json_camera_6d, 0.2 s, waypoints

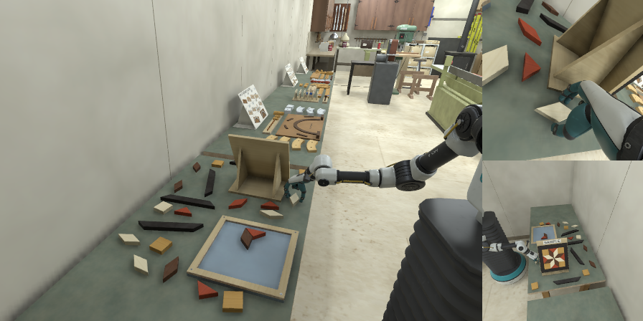R 247 171 1325, -1 90 44, -78 -28 57, 51, tips 15 14 124, 24 80 126, 6 80 125, -10 40 66, -22 39 60. Base. Camera 745, 1 -90 -43
{"arm": {"position": [0.247, 0.171, 1.325], "rotation": [-0.632, 0.334, -0.700, -0.775, -0.282, 0.565], "gripper": 0.051, "thumb": [0.015, 0.014, 0.124], "index": [0.024, 0.080, 0.126], "middle": [0.006, 0.080, 0.125], "ring": [-0.010, 0.040, 0.066], "little": [-0.022, 0.039, 0.060]}, "base": [0.000, 0.000, 0.000]}

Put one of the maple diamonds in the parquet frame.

{"arm": {"position": [0.248, 0.171, 1.325], "rotation": [-0.632, 0.334, -0.699, -0.775, -0.282, 0.565], "gripper": 0.034, "thumb": [0.015, 0.024, 0.124], "index": [0.024, 0.075, 0.126], "middle": [0.006, 0.070, 0.125], "ring": [-0.010, 0.040, 0.066], "little": [-0.021, 0.039, 0.060]}, "base": [0.000, 0.000, 0.000]}
